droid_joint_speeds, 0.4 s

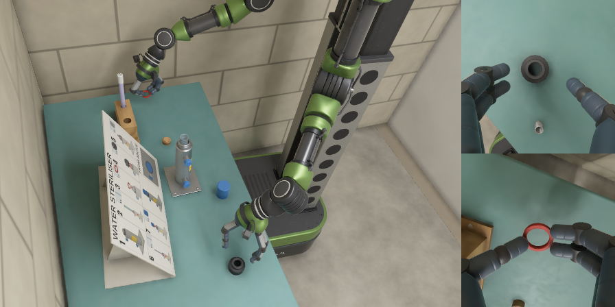R joints 1 8 59 39 -33 122, 551 -188 39, 8 1 -100, -86 -50 -8, 22, tips 0 -19 129, 12 21 130, -12 20 131. L joints 53 -5 80 47 -62 63, 383 509 81, 23 32 -92, 80 -60 0, 68, tips 0 44 146, 12 -41 147, -12 -42 147. Torso joints 809. Camera 675 982 1174, -25 -58 -78, -96 25 12

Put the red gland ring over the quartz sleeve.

[-0.19, -0.34, 0.68, 0.12, -0.30, -0.36, 0.94, 0.000, 0.000, 0.000, 0.000, 0.000, 0.000, 0.000, 0.000, 0.000, 0.00, 0.00, 0.00, 0.00, 0.00, 0.00, 0.46, 0.000, 0.000, 0.000, 0.000, 0.000, 0.000, 0.000, 0.000, 0.000, 0.000]
